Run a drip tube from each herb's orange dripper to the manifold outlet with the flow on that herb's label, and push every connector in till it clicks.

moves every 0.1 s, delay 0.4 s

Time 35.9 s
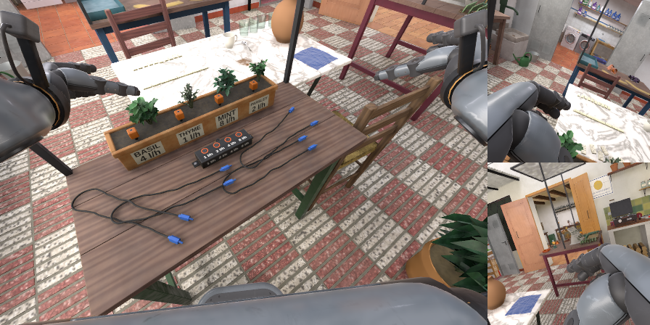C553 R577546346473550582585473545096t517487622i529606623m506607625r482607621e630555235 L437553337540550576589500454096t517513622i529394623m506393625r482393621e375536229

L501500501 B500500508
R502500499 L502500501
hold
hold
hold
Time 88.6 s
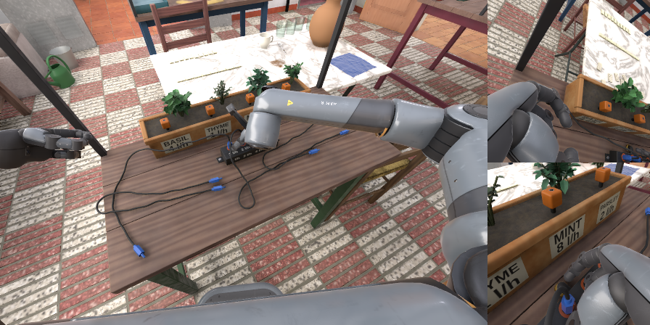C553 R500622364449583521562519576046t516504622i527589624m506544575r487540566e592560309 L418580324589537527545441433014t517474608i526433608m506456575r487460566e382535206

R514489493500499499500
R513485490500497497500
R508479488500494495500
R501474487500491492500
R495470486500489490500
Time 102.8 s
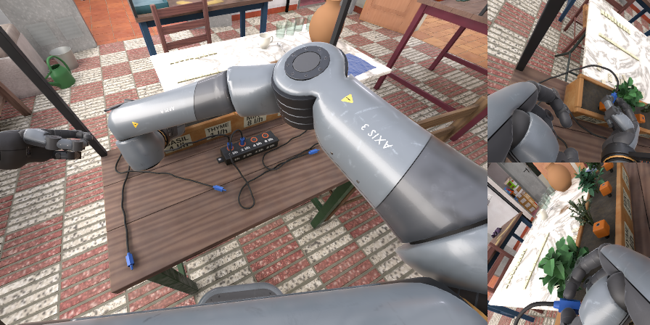C553 R439598370439530574579529553003t516529608i525554607m506545563r486543557e524541314 L418580324589537527545441433014t517474608i526433608m506456575r487460566e382535206

R502495498498500498500
R503493497495501496500i499493495
R505495495491501492500t502503498i500496498
R506497493487500490500i500497498
R507499492486500489500t501502498
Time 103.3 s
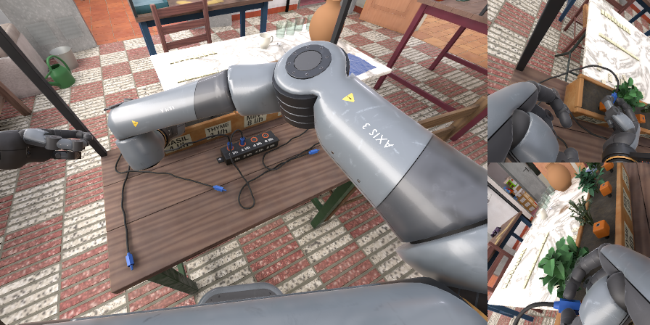C553 R440598370439531573579529553004t516529609i525553607m506545563r486543557e524541314 L418580324589537527545441433014t517474608i526433608m506456575r487460566e382535205

R507499492486500488500t501503499m500500501
R506499493486500488500t501502499i500496498
R506499493485500489500
R506500493485500489500
R504502495486500489500
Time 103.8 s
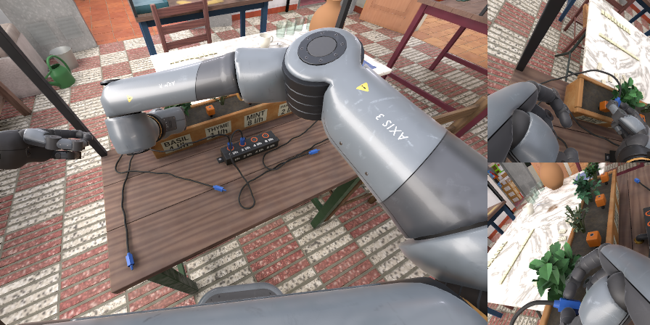C553 R443597366446553566584526547004t517529608i525554608m506545563r486543557e527537314 L418580324589537527545441433014t517474608i526433608m506456575r487460566e382535205

R502505498487500489500
R501508499488500490500
R500508499492500493500
R500507500496500496500
R501507501
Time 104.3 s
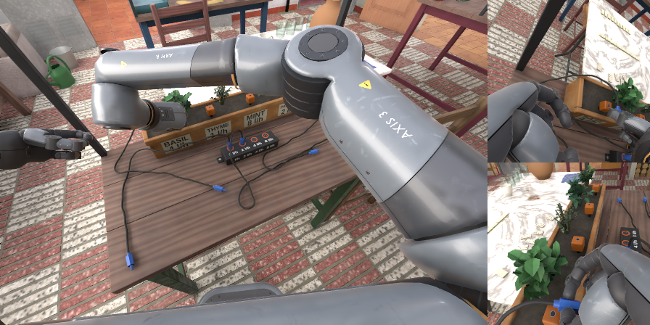C553 R446598362461579547589519541004t517529608i525554608m506545564r486543557e525537313 L418580324589537527545441433014t517474608i526433608m506456575r487460566e382535205

R501507500
R500508501t500503499
R500508501t500504499i499495497
R500507501t501505498i500493496
R499504501i499492495m500500499
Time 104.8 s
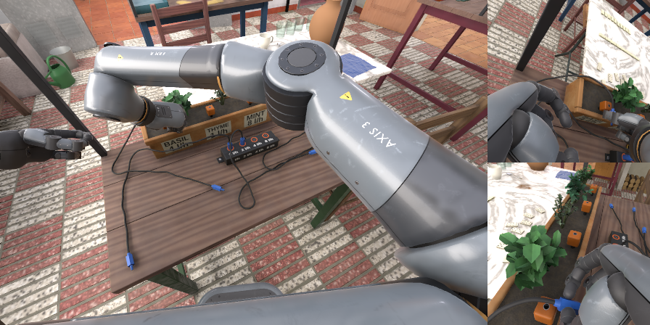C553 R447602361471589536591514539003t517530608i525554608m506545564r486543557e520540311 L418580324589537527545441433014t517474608i526433608m506456575r487460566e382535206

Rt502506498i500491494
hold
hold
R500499501
R501496500500500501500
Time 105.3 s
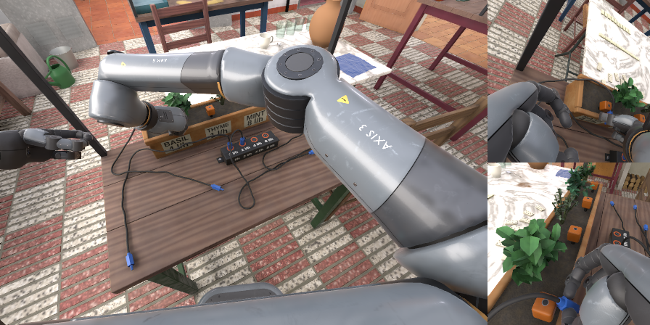C553 R447605361471588536591514539003t516530608i525554608m506545564r486543557e520541311 L418580324589537527545441433014t517474608i526433608m506456575r487460566e382535206

R502493498503500503500
R503492497507500505500
R504491496510501508500t502504498i500494496
R503490496512501510500t502502499i500497498
R503491495513500511500
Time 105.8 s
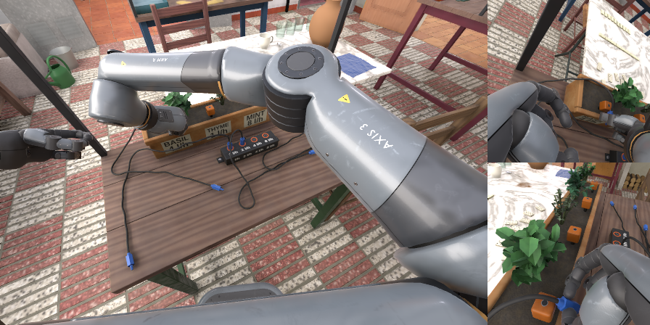C553 R447604361470588536591515539003t515530608i525554608m506545563r486543557e520541312 L418580324589537527545441433014t517474608i526433608m506456575r487460566e382535206

R503492495513499511500m500500501
R503492496513500511500e511495503
R502491495513500511500e508496502
R501491494513500510500e506496501
R500492494512500510500
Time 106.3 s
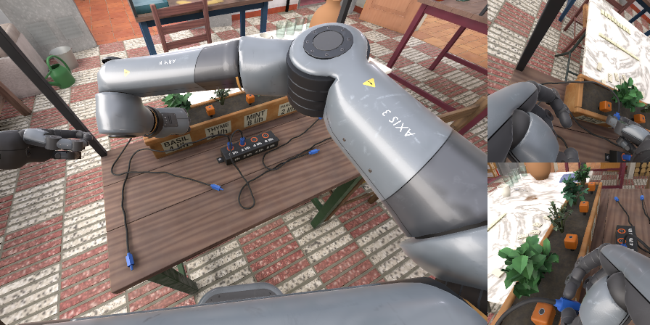C553 R448599359457574552588521542003t516530608i525554608m506545563r486543557e528536315 L418580324589537527545441433014t517474608i526433608m506456575r487460566e382535205

R500494495510500508500
R500496497507500506500
R500498498
hold
hold
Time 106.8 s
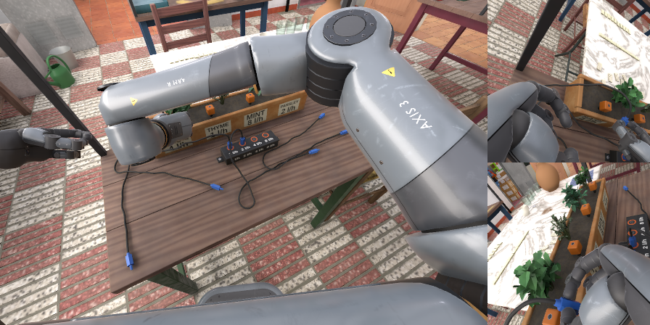C553 R449593357444549567583527549003t517530608i525554608m506545564r486543557e533533316 L418580324589537527545441433014t517474608i526433608m506456575r487460566e383535205

R500500500
R499500501501500500500
R498501504502500501500
R496502507504500502500
R492503513506500504500
R489504517507500505500
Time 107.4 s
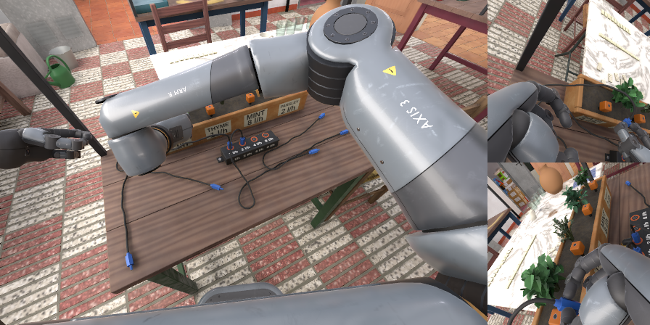C553 R449592356442542570582529550003t517530608i525554608m506545564r486543557e533532316 L418580324589537527545441433014t517474608i526433608m506456575r487460566e383535205

R488505519508499506500i500496498
R488505518509499506500t501503499i500495497
R491502514507500504500t501504498i500494496
R495501509504500503500t501505498i500493495
R498501504t501504498i500494496m500500499
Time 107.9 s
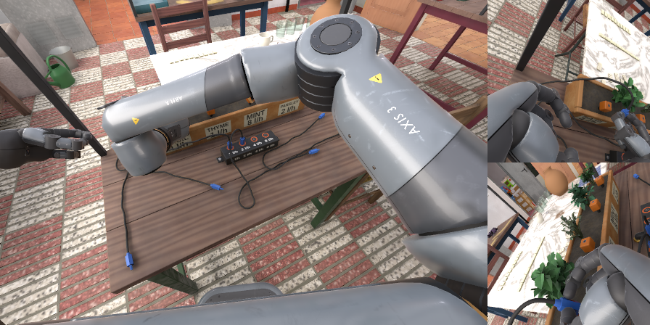C553 R445593362440532574580528553003t517530608i525554608m506545564r486543557e529535315 L418580324589537527545441433014t517474608i526433608m506456575r487460566e382535205

Rt501502499i500496498
hold
Rm500500501
hold
hold
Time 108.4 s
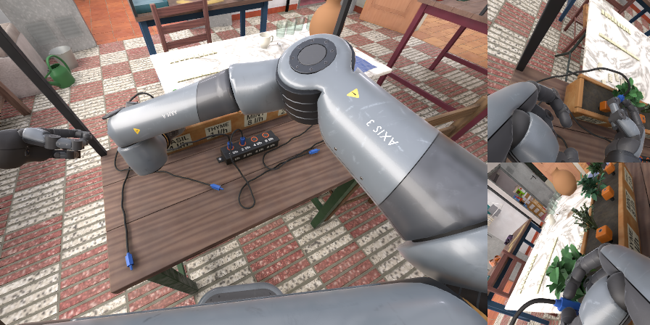C553 R441594369438520576578529556003t516530608i525554608m506545564r486543557e525539314 L418580324589537527545441433014t517474608i526433608m506456575r487460566e383535205

hold
R500501500
R500502500
R500504500
R500505499
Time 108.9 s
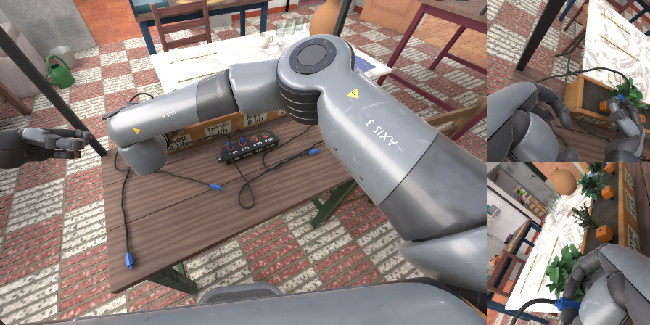C553 R441594369438520576578529556003t517530608i525554608m506545564r486543557e525539314 L418580324589537527545441433014t517474608i526433608m506456575r487460566e383535205

R500505499
R500504499
R500503500
R501503500
hold
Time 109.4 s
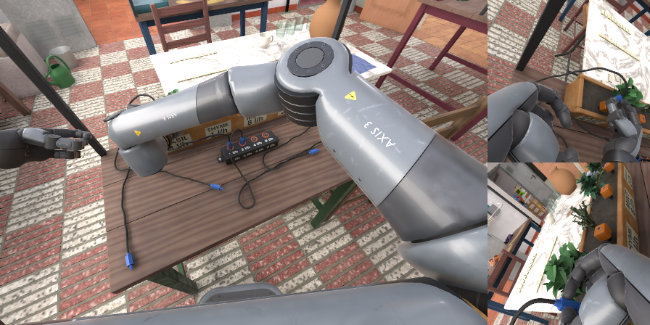C553 R441595369438520576578529556003t517530608i525554608m506545564r486543557e525540314 L418580324589537527545441433014t517474608i526433608m506456575r487460566e383535205

Rt500503499i500495497
Rt500504499i500494496m500500499
Rt500505498i500493495
Rt500506498i499491494
R501501499498500498500i499491493
